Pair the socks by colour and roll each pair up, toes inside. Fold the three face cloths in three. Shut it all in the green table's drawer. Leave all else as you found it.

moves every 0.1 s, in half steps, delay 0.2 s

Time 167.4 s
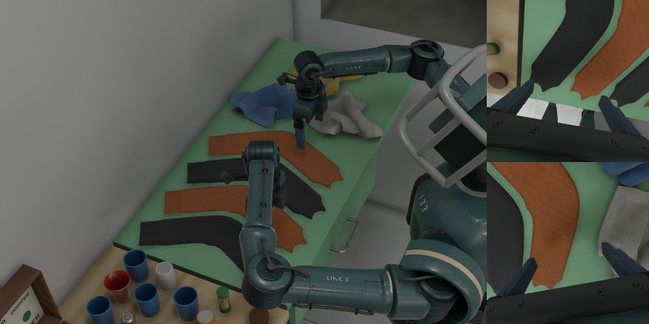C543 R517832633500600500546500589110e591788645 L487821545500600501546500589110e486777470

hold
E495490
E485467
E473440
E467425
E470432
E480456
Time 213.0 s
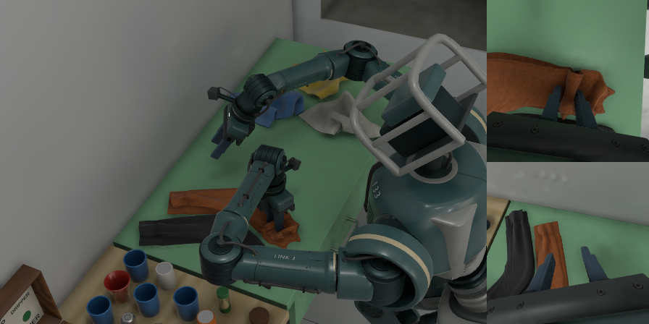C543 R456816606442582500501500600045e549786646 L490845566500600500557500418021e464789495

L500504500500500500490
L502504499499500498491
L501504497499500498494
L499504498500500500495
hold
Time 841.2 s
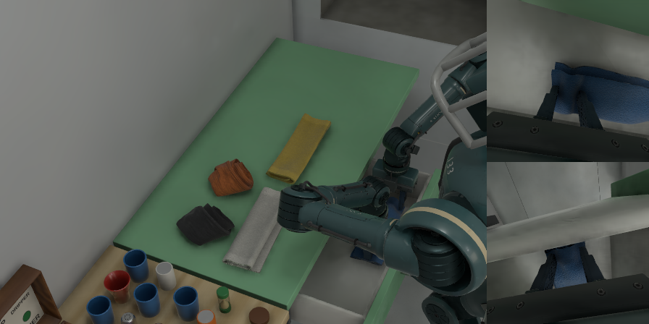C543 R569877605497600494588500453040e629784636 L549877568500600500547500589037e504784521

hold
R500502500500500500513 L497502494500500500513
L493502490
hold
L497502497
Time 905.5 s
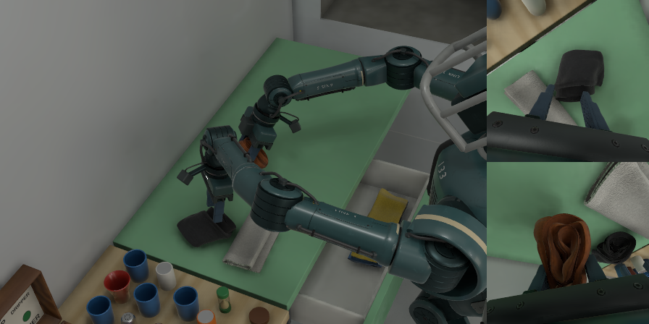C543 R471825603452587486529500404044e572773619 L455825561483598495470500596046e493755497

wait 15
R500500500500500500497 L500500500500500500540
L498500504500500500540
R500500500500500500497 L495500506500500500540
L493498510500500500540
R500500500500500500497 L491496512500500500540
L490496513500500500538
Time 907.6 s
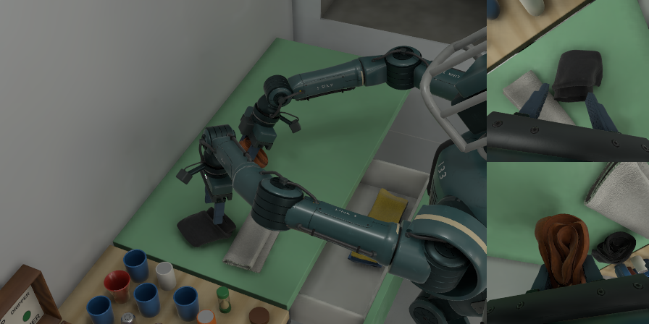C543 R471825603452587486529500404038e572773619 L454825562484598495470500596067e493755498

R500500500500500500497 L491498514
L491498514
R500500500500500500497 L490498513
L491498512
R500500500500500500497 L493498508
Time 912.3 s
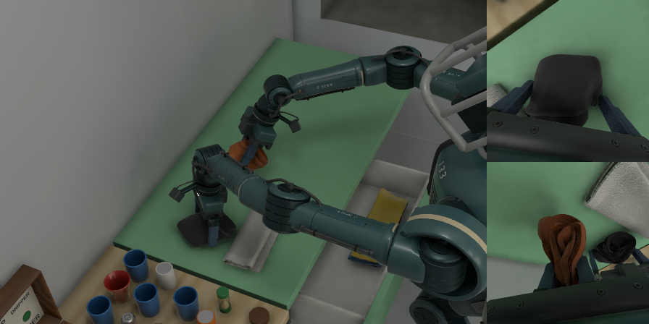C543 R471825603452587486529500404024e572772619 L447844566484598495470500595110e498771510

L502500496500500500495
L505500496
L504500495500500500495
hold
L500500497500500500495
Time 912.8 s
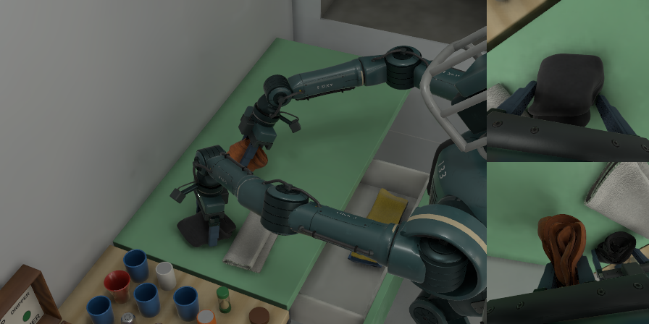C543 R471825603452587486529500404024e572772619 L448844565484598495470500596096e497770508

hold
L500498500500500500495
hold
L500500500500500500495
hold
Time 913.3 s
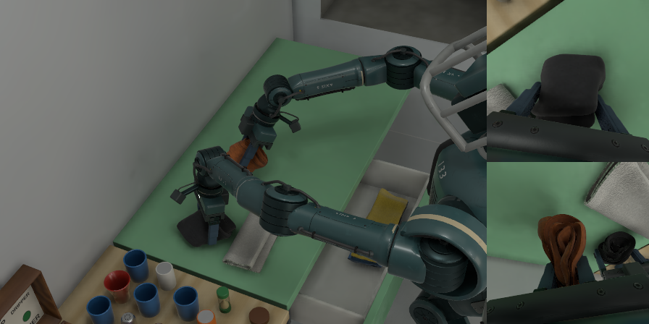C543 R471825603452587486529500404024e572772619 L448844565484598495470500595085e496770507

L500500500500500500495
hold
L500500500500500500495
hold
L500500500500500500495
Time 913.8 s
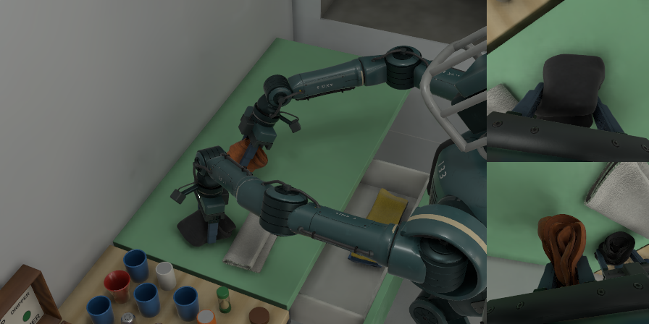C543 R471825603452587486529500404024e572772619 L448844565484598495470500595071e496770507

hold
L500500500500500500495
hold
L500500500500500500495
hold
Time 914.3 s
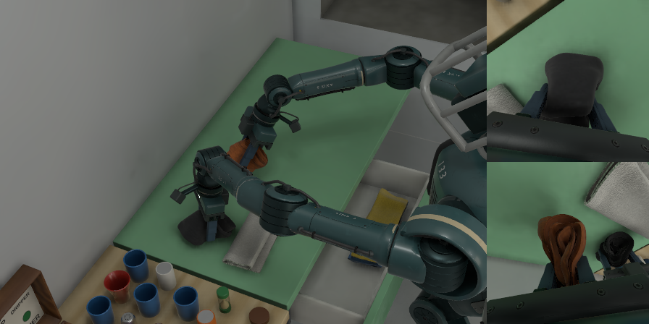C543 R471825603452587486529500404024e572772619 L448844565484598495470500595060e496770507

L500500500500500500495
hold
L500500500500500500495
hold
L500502500500500500495
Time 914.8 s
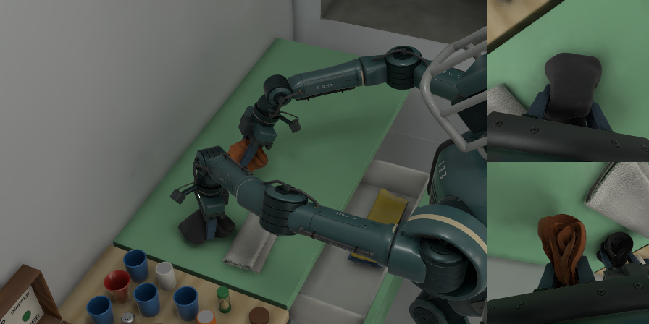C543 R471825603452587486529500404024e572772619 L448844565484598495470500595047e496770507

hold
L500502500500500500495
hold
L501500502500502500495
hold
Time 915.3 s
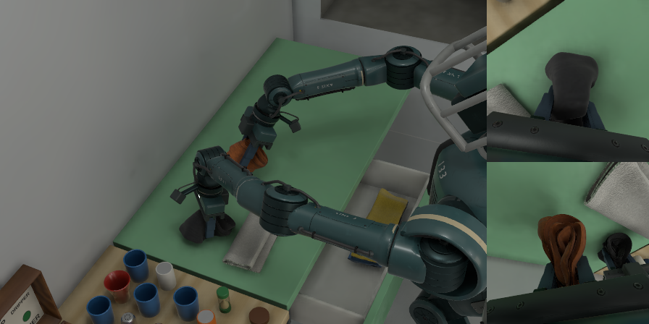C543 R471825603452587486529500404024e572772619 L448844565483598495470500595037e496770507

L500500500500500500495
hold
L500502500500500500496
L500500500
L500496500
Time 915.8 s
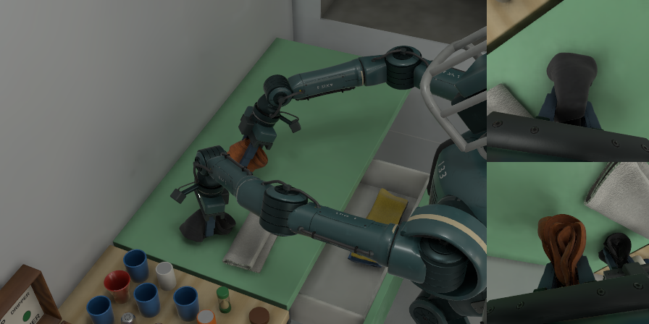C543 R471825603452587486529500404024e572772619 L448843565483598495471500596027e496770507

L500490500
L502486499
L502482499
L502480499
L503478498
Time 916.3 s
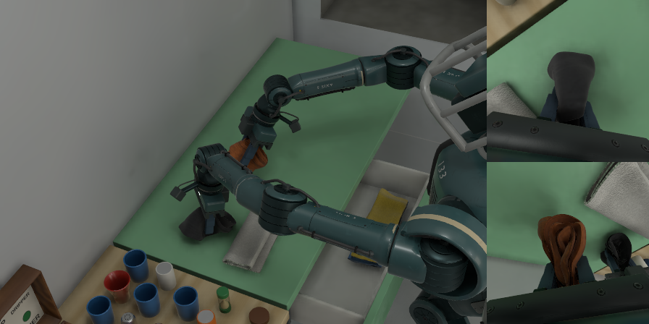C543 R471825603452587486529500404024e572772619 L448841565483598495471500596026e496768506

L502478496
L505480496
L506480498
L508478497
L509480496
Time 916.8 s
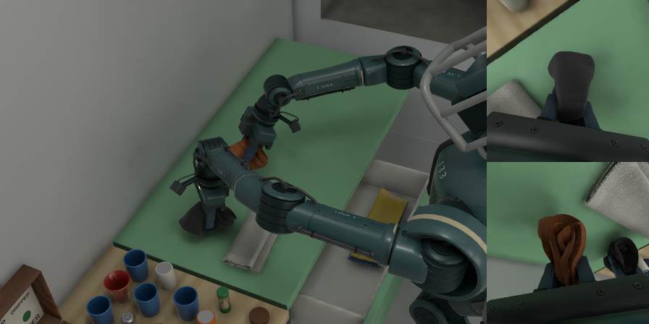C543 R471825603452587486529500404024e572772619 L449836564483598495471500596026e495765504

L511482494e497478490
L512482493e497476490
L512484493
L511486494
L508490497
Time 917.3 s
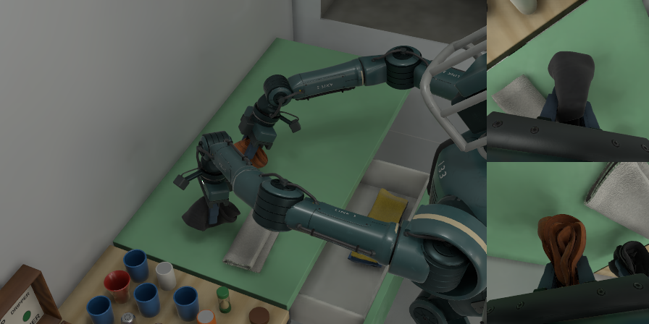C543 R471825603452587486529500404024e572772619 L452830563483598495471500596026e494759501

L503492498
hold
hold
hold
hold
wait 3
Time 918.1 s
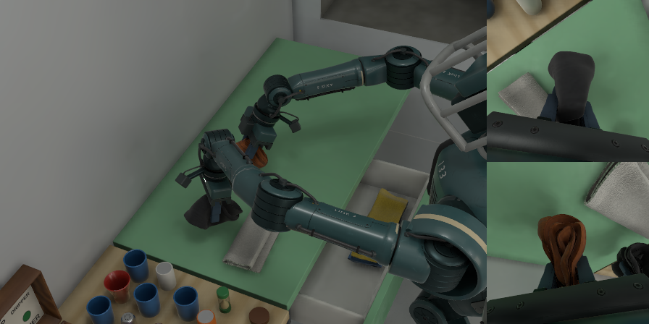C543 R471825603452587486529500404024e572772619 L453828562483598495471500596026e493757499

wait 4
R502500499 L503500500
L506498498
R504500499 L508496494500502500500
R507498500500502500500 L510496493
R508498501500504500500 L517496492500504500500
R510498500500504500500 L520494490499506498500
R513496497498504501500 L525492486497506500500
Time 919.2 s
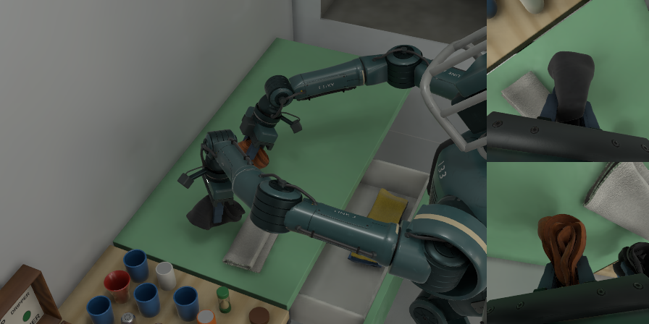C543 R472825603452587486529500404024e573772619 L455828561483598495472500596026e493756497

R516496498498504501500 L529492485497506500500
R520496500500506500500 L534490482499508498500
R520496497502506499500e515500513 L538490481500510500500e498476471
R520496497499506498500 L541492478500510500500e499474473
R523498497499506498500 L545492476497510500500
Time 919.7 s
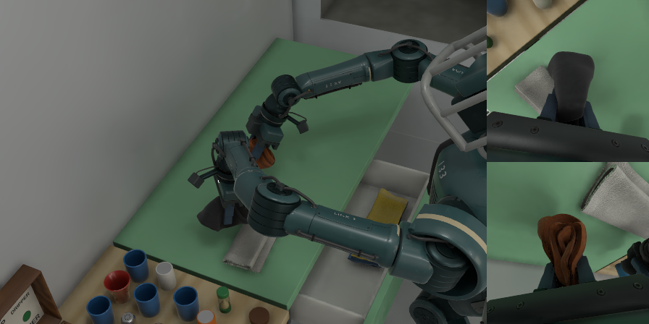C543 R476824602451586488524500403024e577771623 L462826557483598495478502598026e492752491

R523496497500506500500 L545492476497510500500
R522496496500508500500 L545494476498512497500
R522496499500508500500 L545496476498512497500
R523496497500506500500 L546498475497512500500
R523496497500506500500 L547498476497512500500e504482482
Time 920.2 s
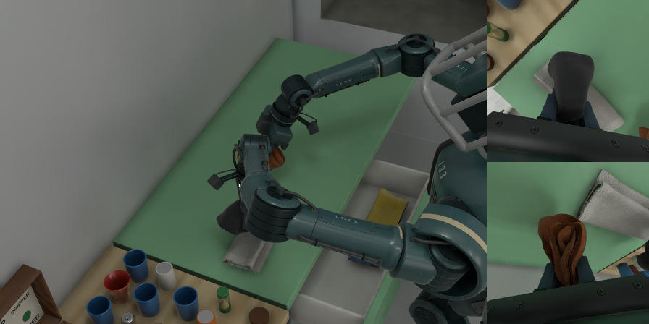C543 R482823601451587491518500402024e581770627 L474824551483598495488503599026e491746483

R522496496500508500500 L547500476497514500500
R522498496500508500500 L550502477496514501500
R522498496500508500500 L550504477496514501500
R523498497500508500500 L550504477496514498500
R522500496500506500500 L549502478496514498500
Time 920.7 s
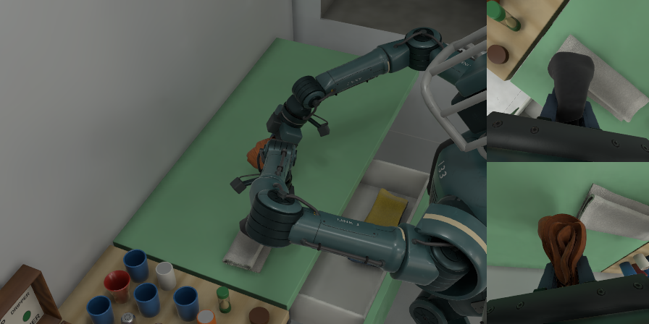C543 R488822600450587494512500401024e586768630 L487824544482598495501505600026e492742478

R522500496499508498500 L549504478497514500500
R522500496499510498500 L549506478496516501500e504488499
R521500494500510500500 L549506478496516501500e505488504
R522500496500510500500 L545506480497514500500e504492502
R522500496502510499500 L544508482497514500500
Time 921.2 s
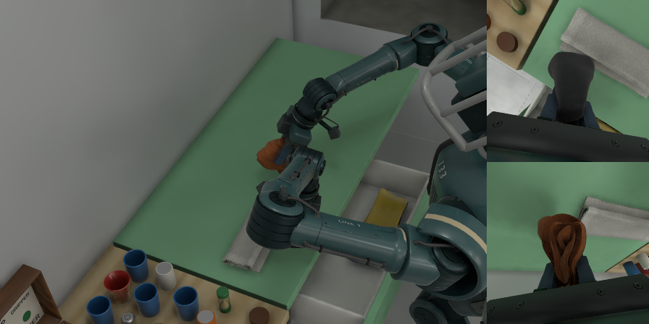C543 R495822599450587498504499400024e590767633 L501825538481598494515509598026e493740476

R522500496502508499500 L542508483496514501500
R522500496500508500500 L541510484496514501500
R522500496499510498500 L539516482496514498500
R521500494499510498500 L539526482496514498500
R521500494500510500500e508492504 L539534482496512501500
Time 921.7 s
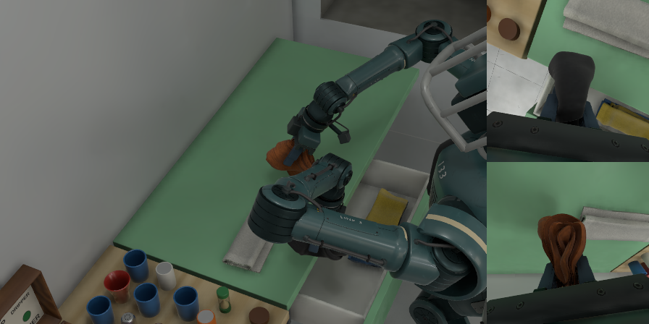C543 R501822598450587502495500400024e593766634 L513827533479598494528512595026e493739478

R522500496500510500500e508492504 L536540485497512502500
R522498496500510500500e508494504 L530546487497512502500
R521500494499510498500 L520548493496512501500
R521500494499510498500 L510546497497510500500
R521500494502510499500 L503546498498504501500e498526527
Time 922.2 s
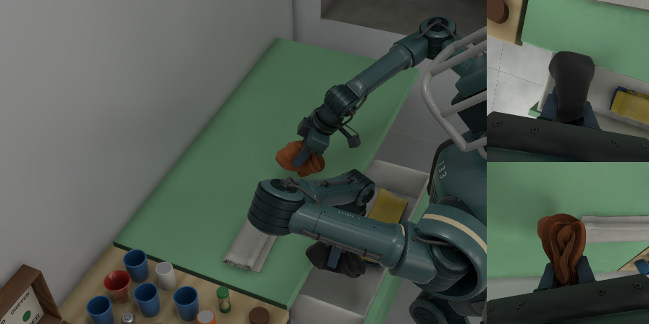C543 R507822597451587507485500401024e595765635 L523837528477597493539516591026e493744486

R521500494502510499500 L500546497498500501500e499530526
R519500495500508500500 L500546500498500501500e493544513
R518500497500508500500 L500544500e490556503
R516500495500508500500 L500538500498500501500e492548503
R515500496500506500500 L499536498e493548498
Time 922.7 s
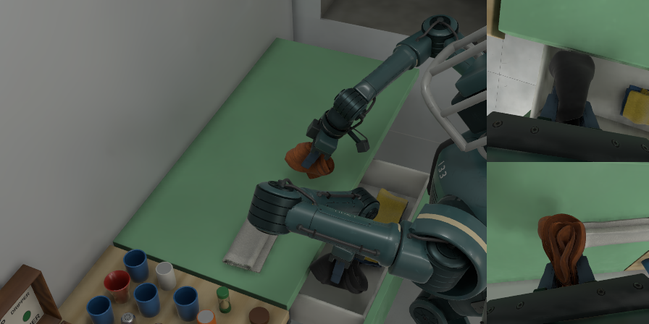C543 R512822595452587511477500403024e596764636 L524850528476597491543519588026e492753493

R512500496499506498500 L499532498e495540496
R510500497 L499528498e496536495
R508500497500504500500 L499522498498500501500
R506502498 L500516500
R505500496500502500500 L500510500
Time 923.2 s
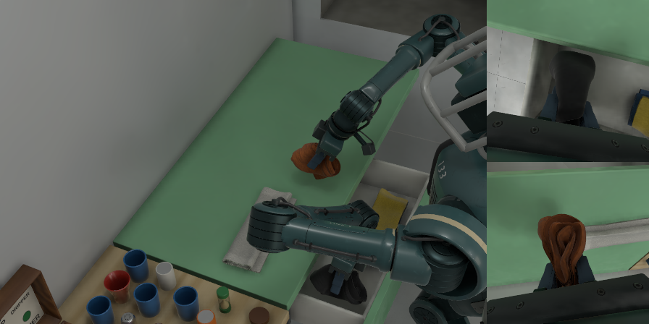C543 R516822594454588514471500404024e597764636 L524860527475596490543520588026e490765492

L500508500
hold
L500500500
hold
hold
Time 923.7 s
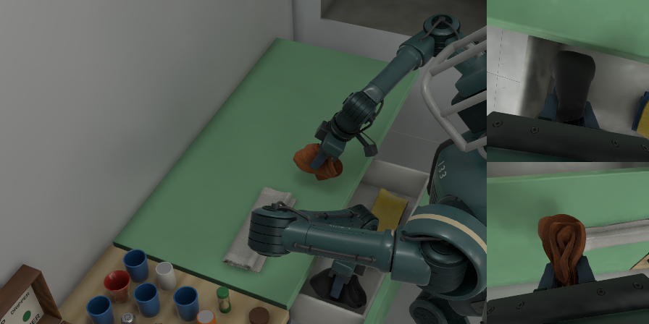C543 R517822593454587514469500405024e597764636 L524863527475596490543521588026e490768493

R501500502
hold
R500500500
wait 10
L499502498
L498506497499500498500e496518485
Re499502498 L495514494498500497500e495526476
L494518492499500496500e497526480
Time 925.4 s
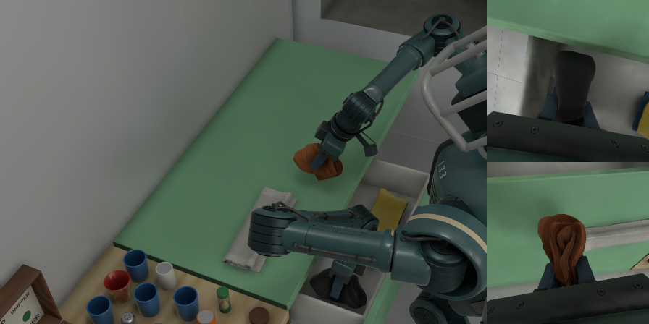C543 R517822594454587514470500405024e597764636 L523863527475596489543521588026e490768493

L495520494499500496500
L496524495496500495500
L498522497496500495500
L499522498498500494500e499526486
L500522500498500497500e500532487
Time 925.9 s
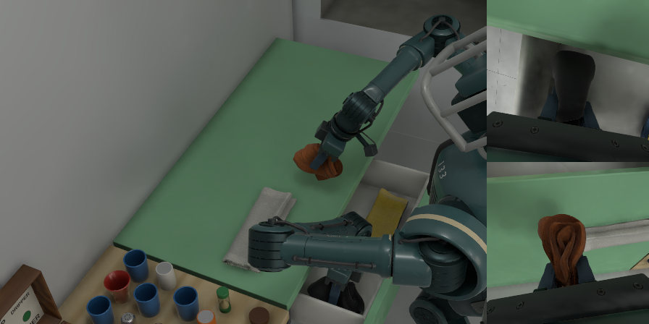C543 R517822594454587514470500405024e597765636 L522869525479597487543521588026e489774489

L501524502e503530498
L501522504497500500500
L501520504
L502514506499500498500
L501508504
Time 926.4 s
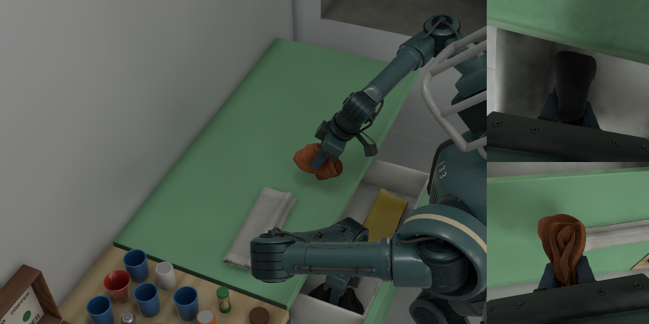C543 R517822594454587514469500405024e597765636 L522875526481597485544522587026e490781487

L501504502
hold
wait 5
L500500500500500500536
hold
hold
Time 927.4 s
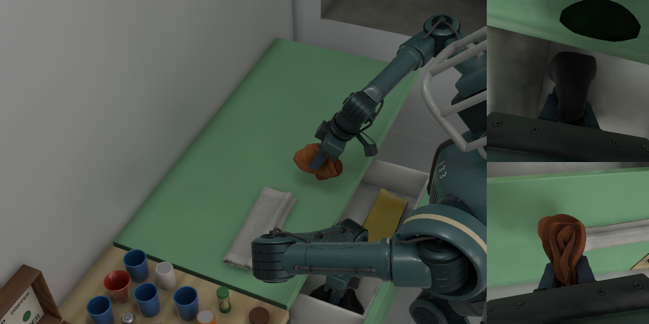C543 R517822594454587514470500405024e597765636 L522876526482597484544522587026e490782489

hold
hold
hold
hold
hold
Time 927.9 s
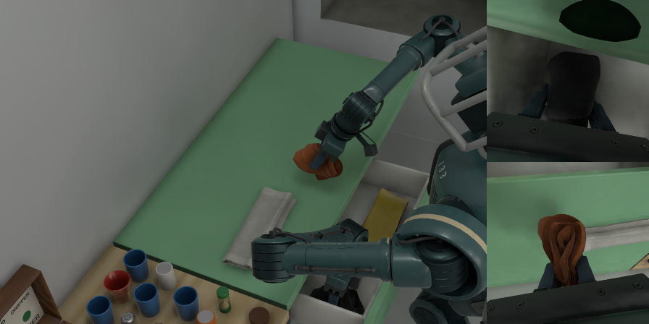C543 R517822594454587514470500405024e597765636 L522876526482597484544522587062e490782489

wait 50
L501500502500500500520
L501500504
L502500506
L504500505
L504498505
